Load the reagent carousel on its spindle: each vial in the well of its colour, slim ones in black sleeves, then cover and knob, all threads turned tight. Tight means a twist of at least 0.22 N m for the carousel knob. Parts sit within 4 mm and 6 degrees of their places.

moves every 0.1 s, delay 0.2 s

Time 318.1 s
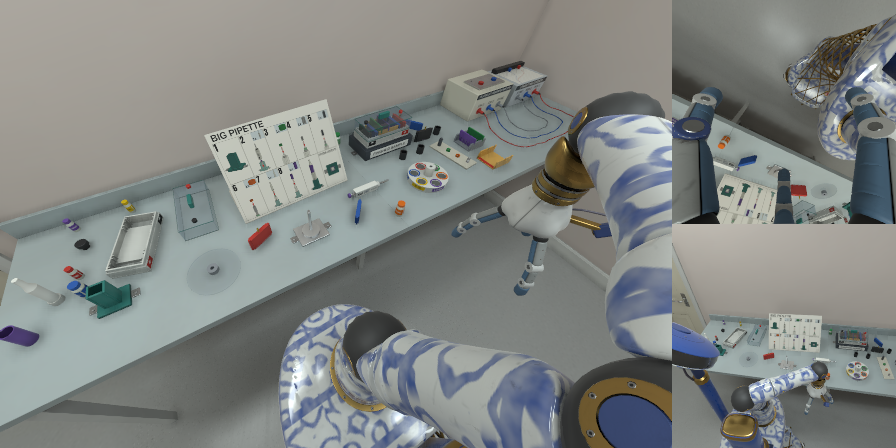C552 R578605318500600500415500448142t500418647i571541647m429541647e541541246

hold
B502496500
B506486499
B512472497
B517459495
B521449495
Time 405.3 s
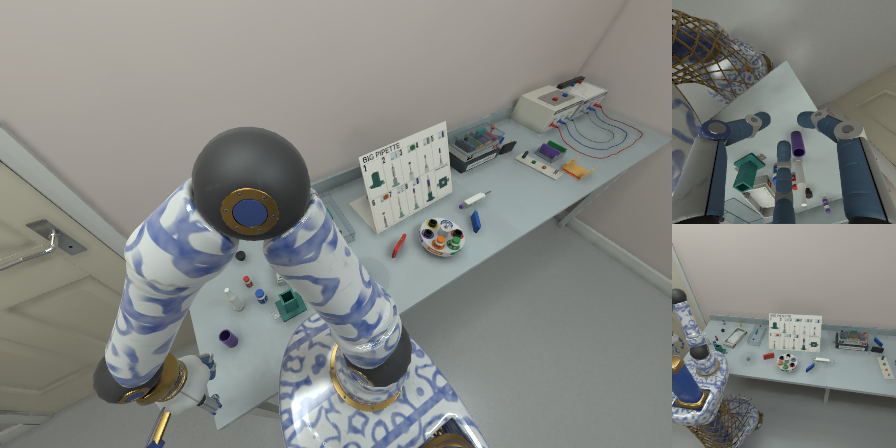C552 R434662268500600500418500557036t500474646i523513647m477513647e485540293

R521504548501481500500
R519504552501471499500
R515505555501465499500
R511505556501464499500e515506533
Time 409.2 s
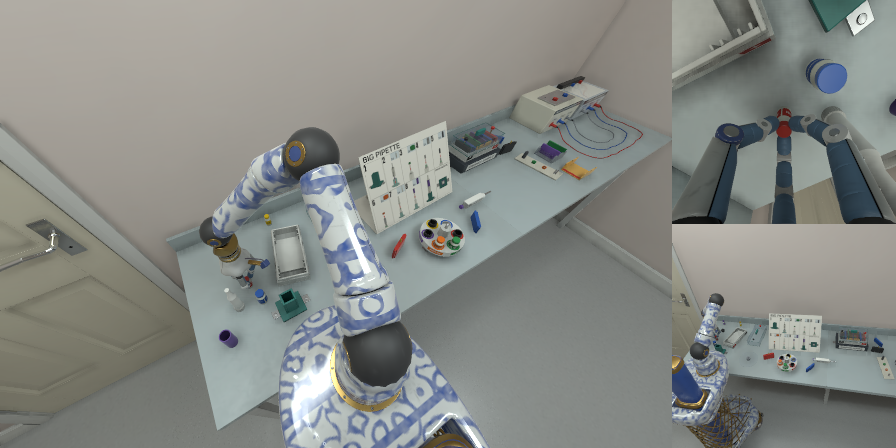C552 R429688342500600500438500421013t500485646i512507646m487507646e490571343

R500481500i485492491
R500467499
R502456500500501500500
R507448501500502500500e524474486
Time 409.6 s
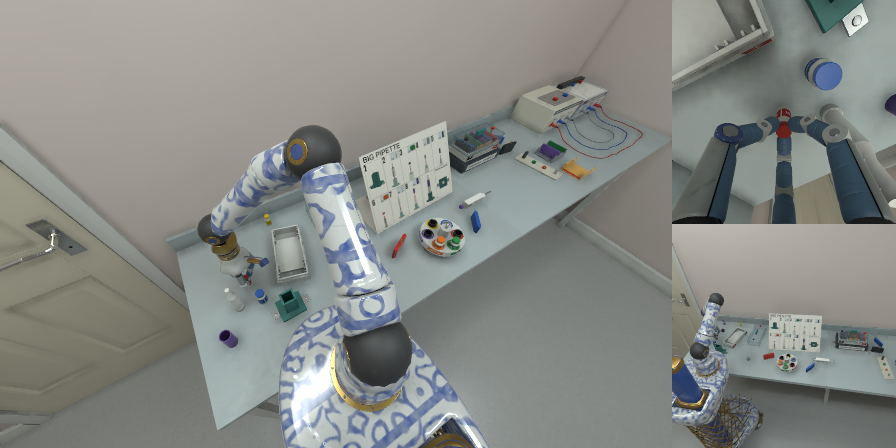C552 R429683342500600500438500421012t500486646i512507646m488507646e493567341

R515447503500503500500e529474485
R527454506500504500500
R538463509499504500500
R548474512499504499500
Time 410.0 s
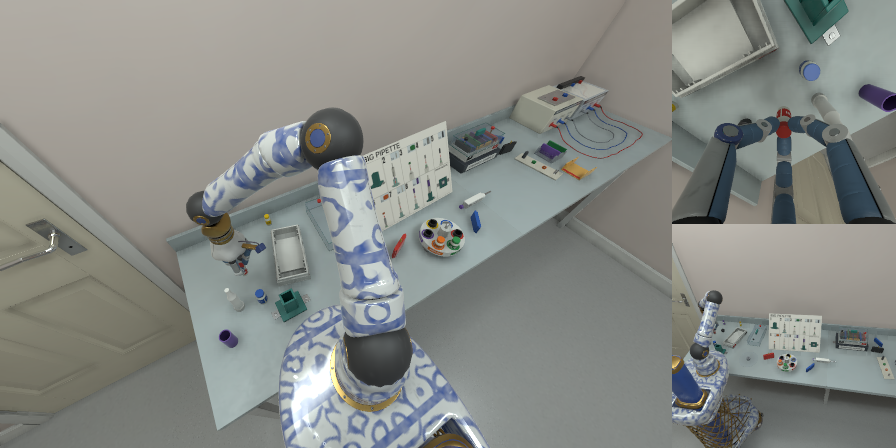C552 R433662343499600501436500423012t500486646i512507646m488507646e505555334

R554484514499504499500
R556493514500504499500
R557497514500504499500e538490481
R556499514499503499500e536493482
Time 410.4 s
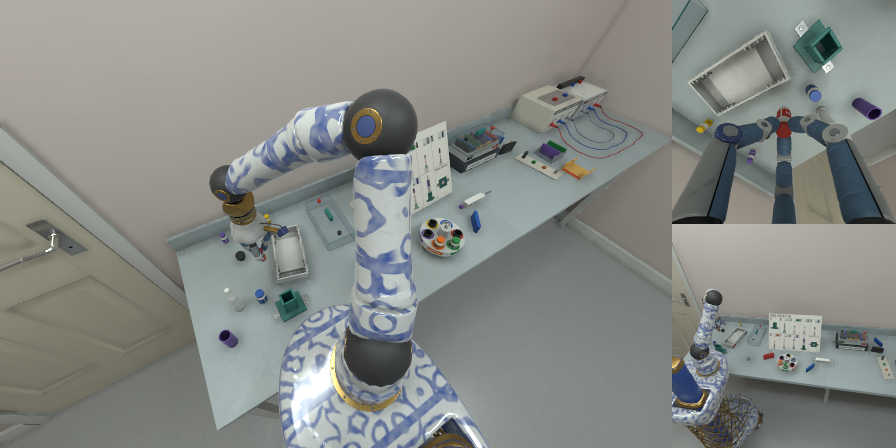C552 R453652348499600500432500427012t500486646i512507646m488507646e521546325

R557500514499504499500e533494481
R557500513500504499500
R556500513500504499500
R556500514500504499500
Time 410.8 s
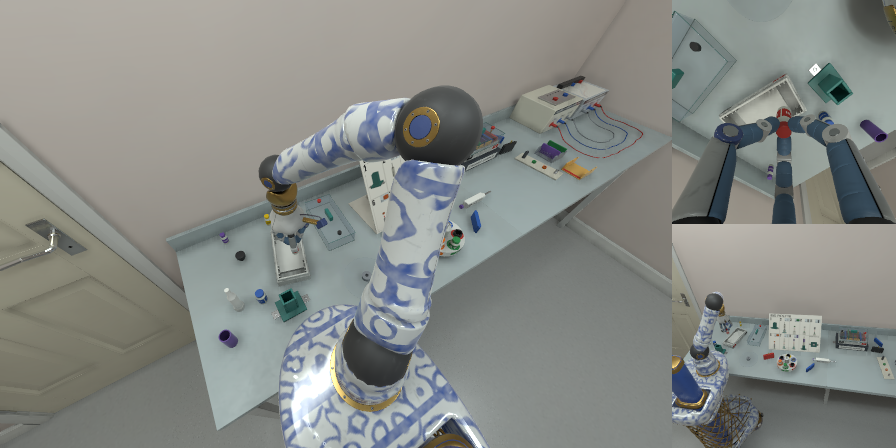C552 R476652354500600500428500431012t500486646i512507646m488507646e535543316

R556500514500504499500
R556500513500504499500
R556500513500504499500e527505487
R556500514500504499500e527507489
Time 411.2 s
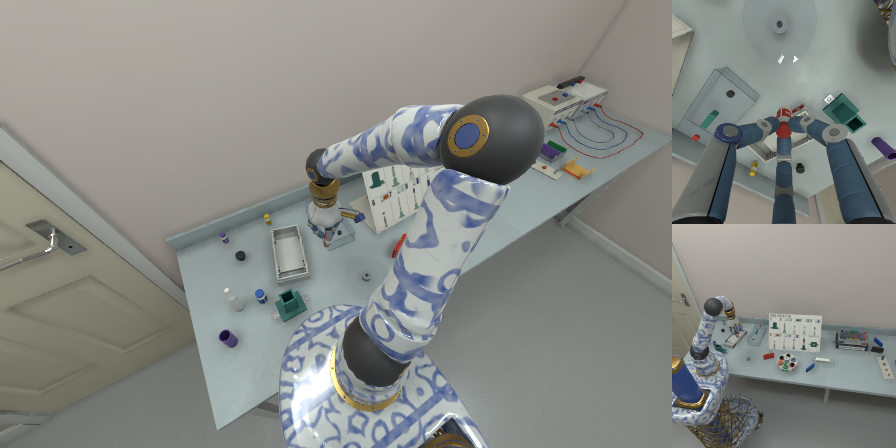C552 R499652360499600500424500435012t500486646i512507646m488507646e546543309

R557500514500504499500e524507489
R557500513500504499500
R555500513500504499500
R556500514500504499500
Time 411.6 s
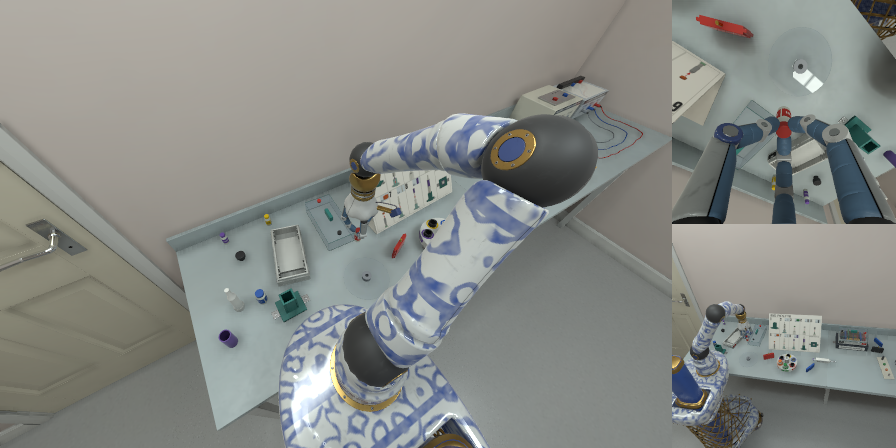C552 R523652365500600500420500440012t500486646i512507646m488507646e557546304

R556500514500504499500
R556500513500504499500
R555500513500504499500
R555500514500503499500
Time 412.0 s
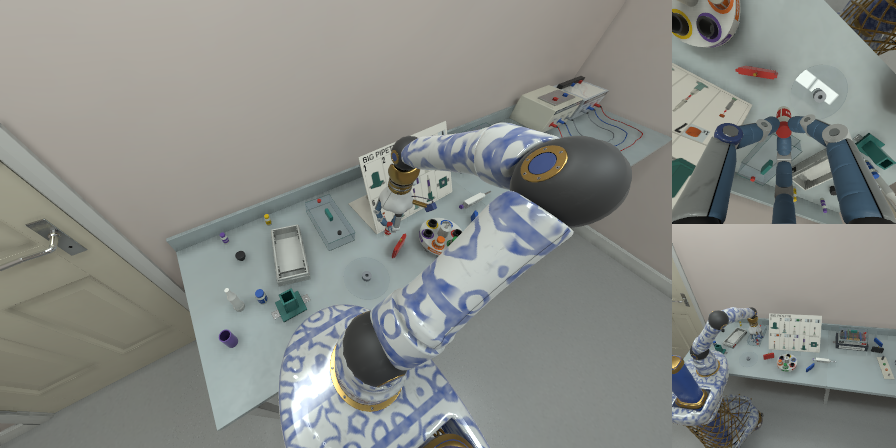C552 R546652371499600500417499444012t500486646i512507646m488507646e565551302

R556499514501503499500e521518501
R556499514501504500500
R555500513500504500500
R555501514500504499500
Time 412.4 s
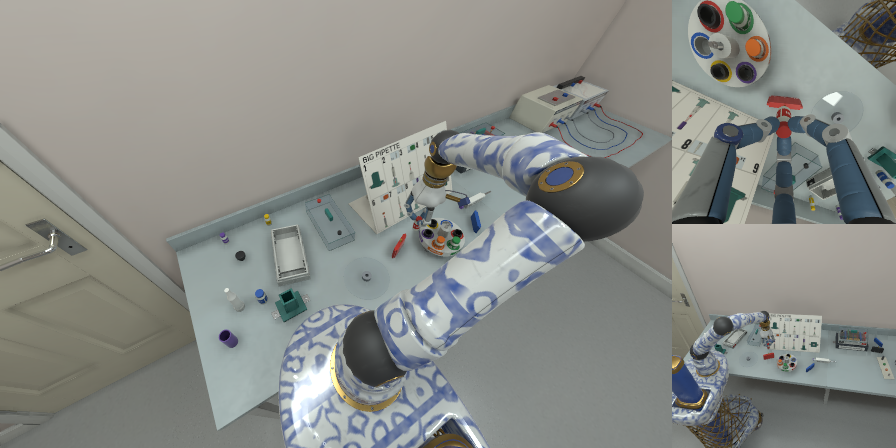C552 R569652376499600500414499448012t500486646i512507646m488507646e574559302

R555501514500504499500m514490491
R554504514500504499500
R553508514500504499500e514529514
R546515512501503499500e513529515
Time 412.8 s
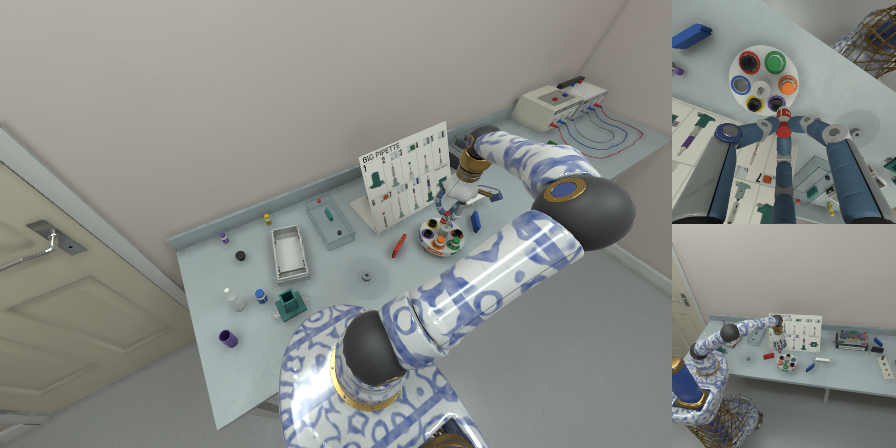C552 R592653382499600499412499453012t500486646i512507646m487507646e580568306

R538521510501503499500e511529514
R524523507
R512522505
R504516502
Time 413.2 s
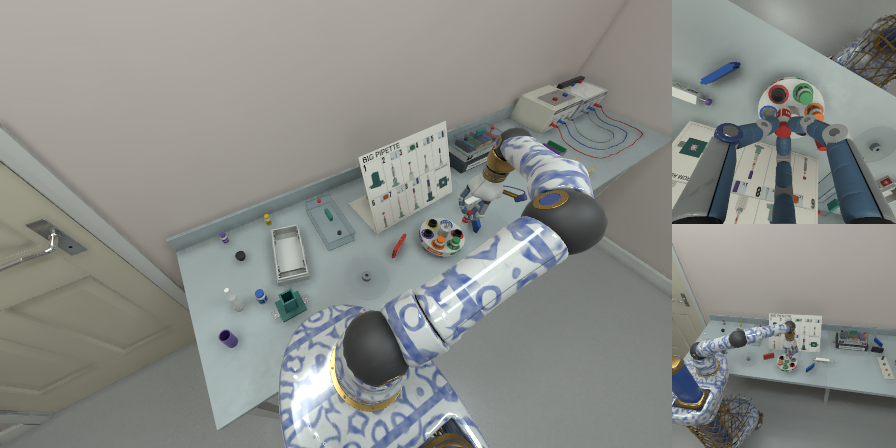C552 R610660386499600500409499457012t500486646i512507646m487507646e585580312

R500509501
R499504501500500499500
R499502501
hold
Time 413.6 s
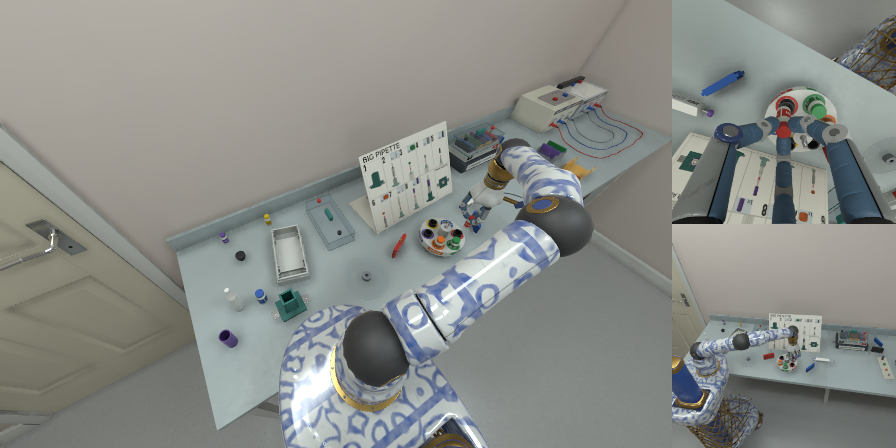C552 R612665387499600500409499458012t500486646i512507646m487507646e586582313

hold
hold
R496505500
R492511501
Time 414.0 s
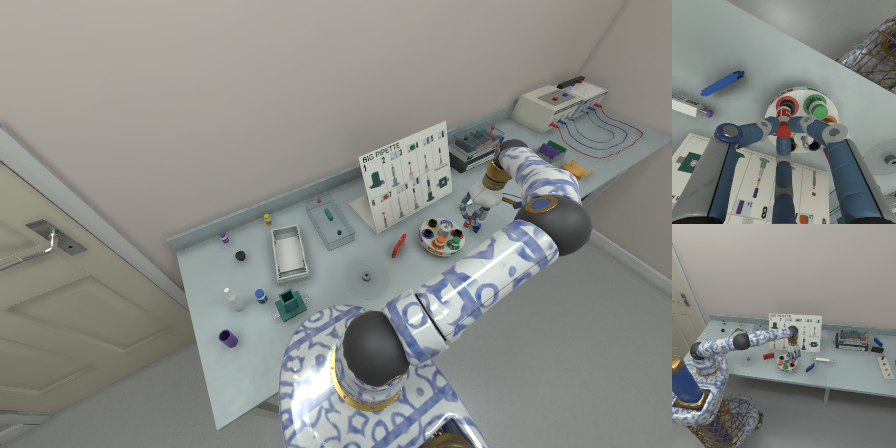C552 R612666387500600500409500457012t500486646i512507646m487507646e586582313

R491516501
R493518501
R497519501
R499518500
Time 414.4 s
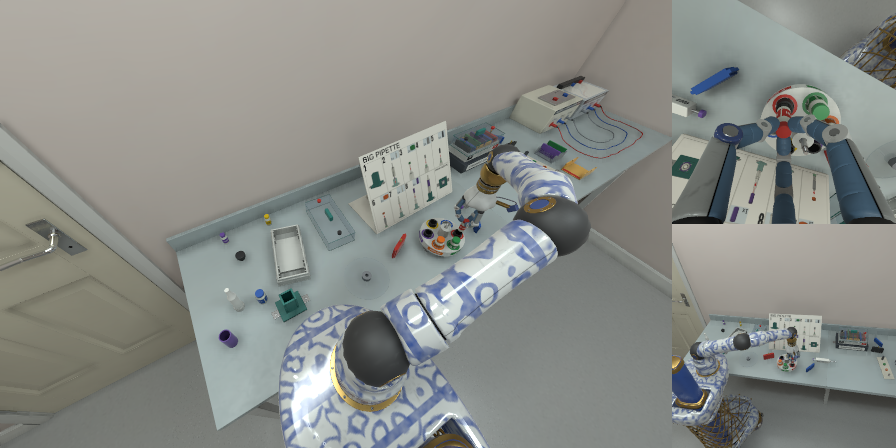C552 R609672388500600500409500458012t500486646i512507646m487507646e586584314

R500517500
R500516500
R500514500
R500512500
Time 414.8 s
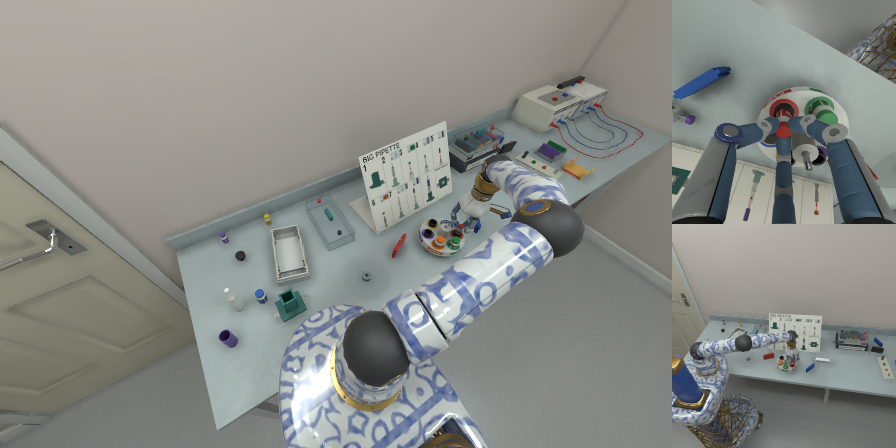C552 R609679388500600500409500458012t500486646i512507646m487507646e587587315

hold
R500502500
hold
hold
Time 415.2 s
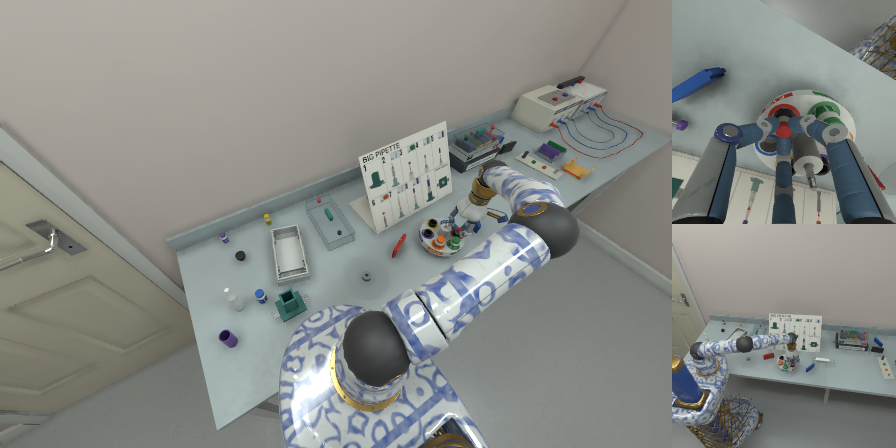C552 R609682388500600500409500458012t500486646i512507646m487507646e587589316

R500500500t500509496i489493494m511493494
R500499500t500503499i496498498m504498498
Rt500499500i500501500m499500500
Ri501501500m499500500
Rt500498500i501501500m499501500
Rt500498500i502501500m498501500
Rt500494500i505503500m495503500
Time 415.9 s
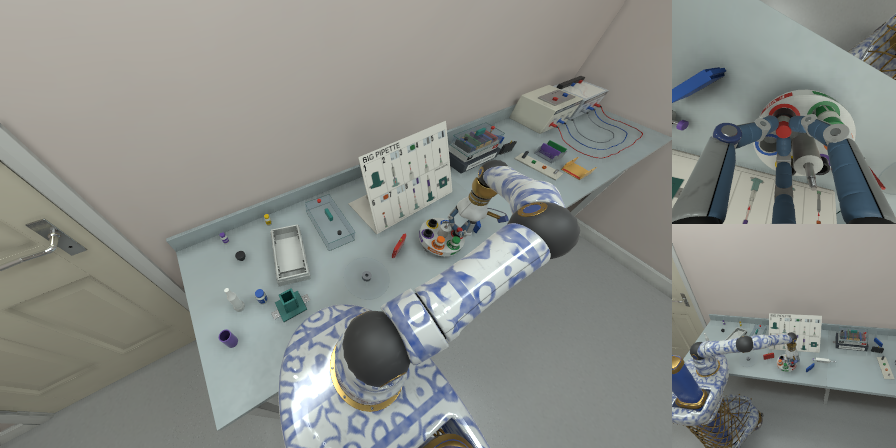C552 R609682388500600500409500458016t500484647i513508647m486508647e587588316

Rt500495500i505503500
hold
R500499500i502501500
R500491500
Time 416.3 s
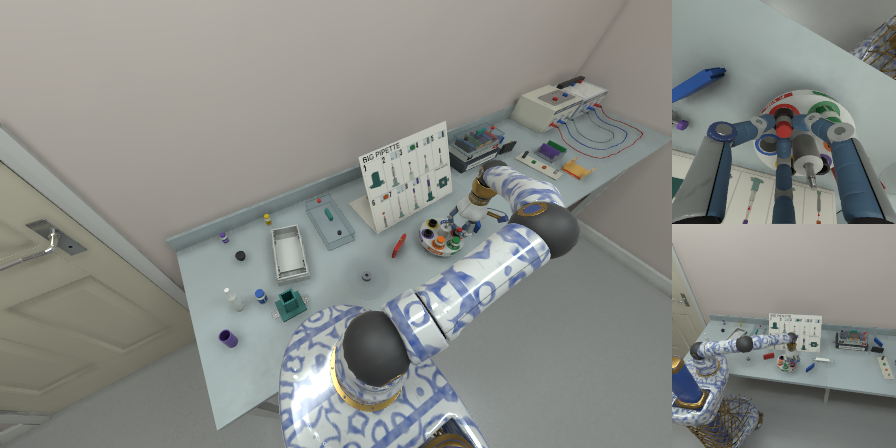C552 R609682388500600500409500458027t500478647i518510646m481510647e587588316

R499481500t500498500i502501500m498501500e500493495
R495467499500499500500t500496500i504502500m496502500
R489458500t500496500m497502500
R474460500501497501500
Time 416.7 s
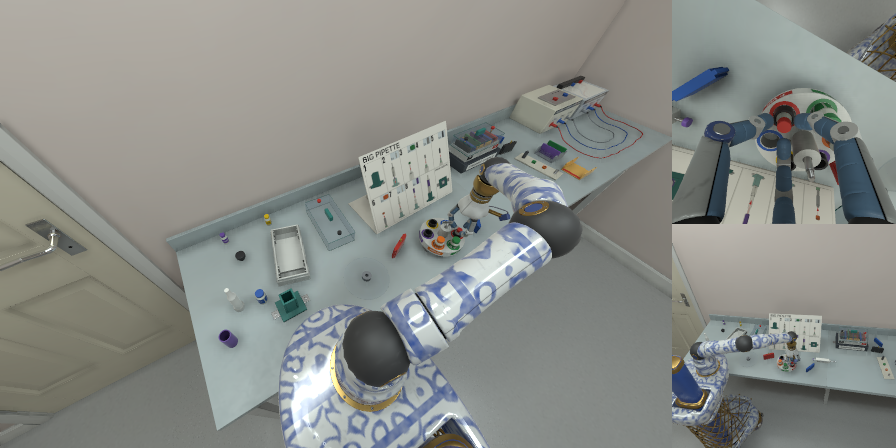C552 R608677388500600500409500458030t500477647i520512646m480511647e586585314

R460469499501495501500
R448483499501494501500
R443494499501494501500e488479496
R440499500501494501500e489484500
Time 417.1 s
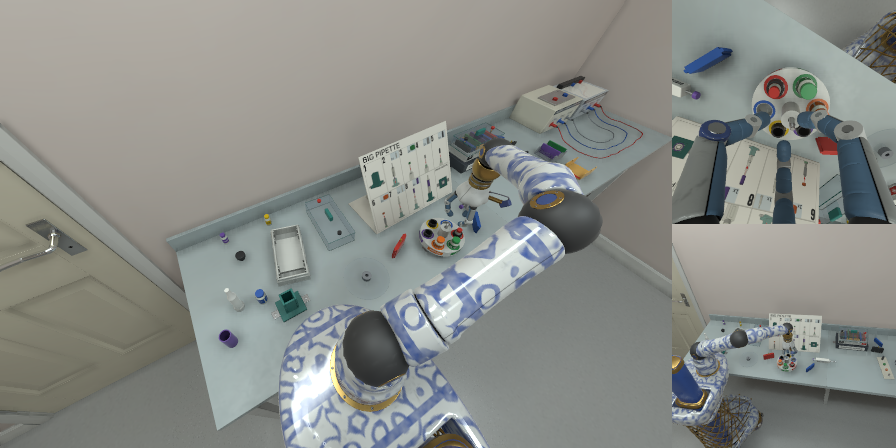C552 R596662387500600501412500453037t500473647i523513647m477513647e581573310

R440500501501494501500e488487503
R440500502501494501500
R441500502501494502500
R441500503501494502500
